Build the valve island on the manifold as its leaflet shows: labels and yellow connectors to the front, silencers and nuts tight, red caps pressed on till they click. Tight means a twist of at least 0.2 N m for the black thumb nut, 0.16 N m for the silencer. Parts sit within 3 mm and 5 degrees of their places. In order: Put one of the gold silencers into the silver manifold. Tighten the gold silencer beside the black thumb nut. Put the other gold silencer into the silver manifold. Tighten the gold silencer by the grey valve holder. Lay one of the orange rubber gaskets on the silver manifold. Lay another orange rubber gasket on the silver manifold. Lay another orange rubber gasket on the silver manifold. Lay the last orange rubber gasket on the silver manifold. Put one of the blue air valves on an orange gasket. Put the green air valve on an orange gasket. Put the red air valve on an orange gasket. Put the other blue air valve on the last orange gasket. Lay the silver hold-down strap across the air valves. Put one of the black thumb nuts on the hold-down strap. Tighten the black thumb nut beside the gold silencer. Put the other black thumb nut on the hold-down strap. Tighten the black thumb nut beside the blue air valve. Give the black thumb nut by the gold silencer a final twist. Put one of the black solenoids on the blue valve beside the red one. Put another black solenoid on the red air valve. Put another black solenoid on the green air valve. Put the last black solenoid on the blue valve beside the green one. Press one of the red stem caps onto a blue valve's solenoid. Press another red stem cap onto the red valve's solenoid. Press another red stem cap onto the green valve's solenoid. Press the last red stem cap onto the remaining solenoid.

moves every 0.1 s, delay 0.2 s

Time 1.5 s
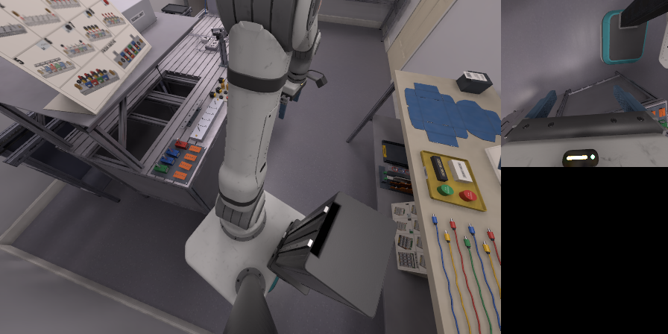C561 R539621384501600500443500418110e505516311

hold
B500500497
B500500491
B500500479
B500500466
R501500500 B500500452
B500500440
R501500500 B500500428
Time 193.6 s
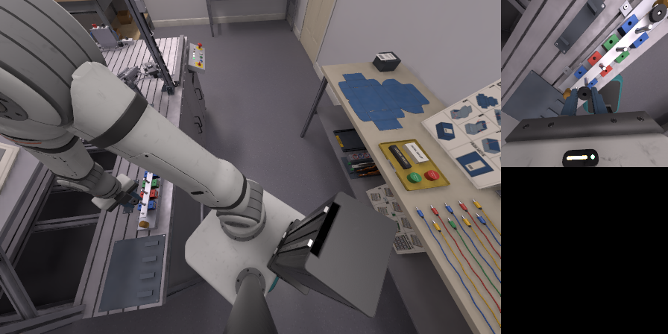C561 R391656296500600501547500588025e447523290

R501514495
R501508499
R500504500500500500500
hold
hold
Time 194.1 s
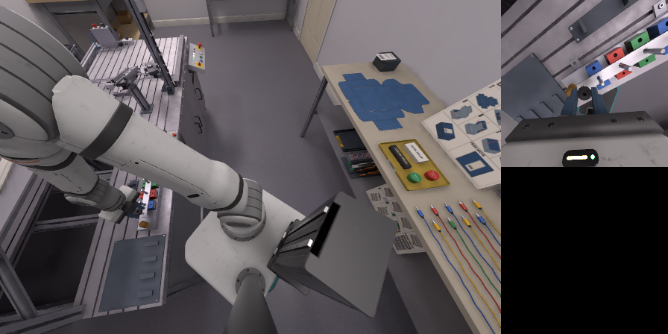C561 R392663291500600500532500595025e441526287

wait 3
R500502500
R500505500
R500506500
R501505500
R501505500
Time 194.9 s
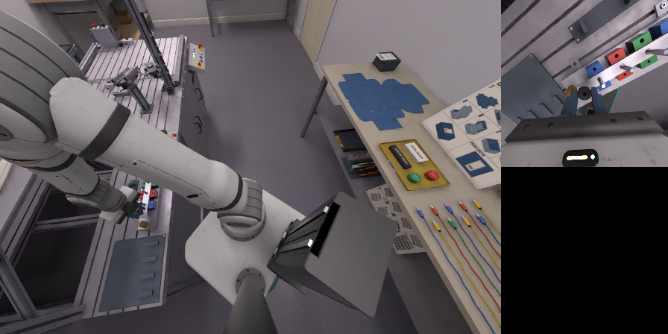C561 R392665291500600500532500595025e440527287

R500506501
R499506501
R500505500
hold
hold
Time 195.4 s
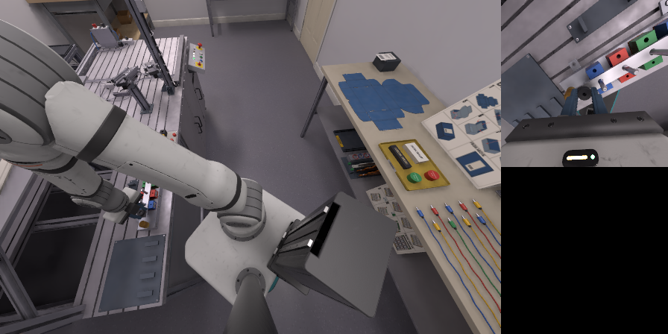C561 R392668291500600500532500595025e438528288

R500501500500523500500
R500501500500545500500
R500501501500555500500
R500501501500556500500
R500501501500556500500
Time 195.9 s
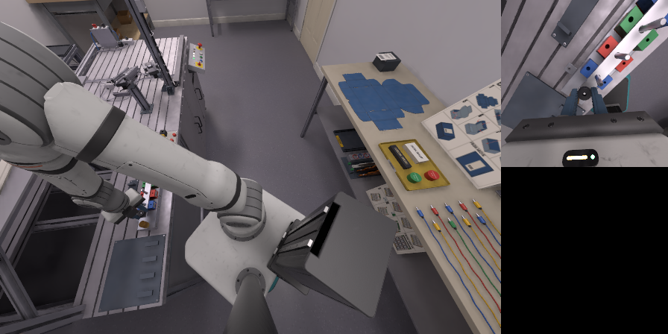C561 R392668291499600500567500574025e437529288

R501501501500556500500
R501501501500556500500
R501501501500556500500
R501501501500556500500
R501501501500557500500
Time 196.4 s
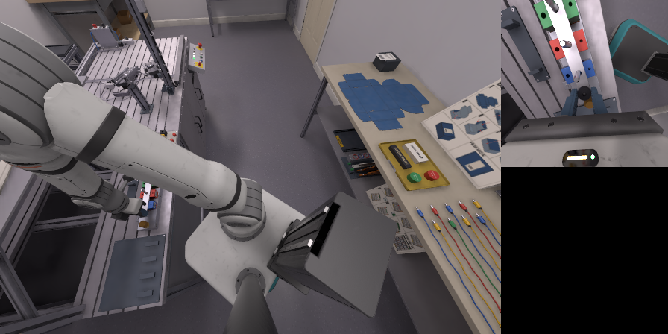C561 R392668291499600500598501482025e437529287

R501501501500557500500
R502501501500556500500
R502501501500556500500
R502501501500556500500
R502501500500556500500
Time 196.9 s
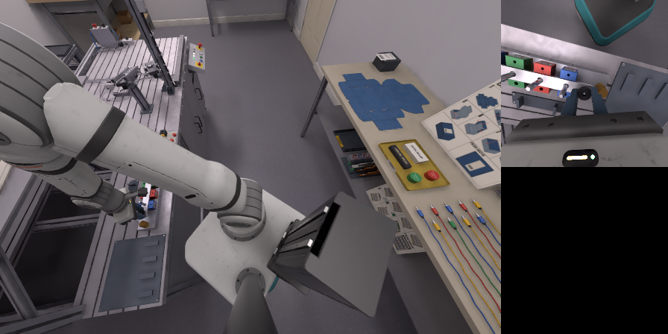C561 R391668291499600500546501411025e437529287

R502501500499556500500
R502501500499556500500
R502501500499556500500
R502501500499556500500
R502501500499557500500
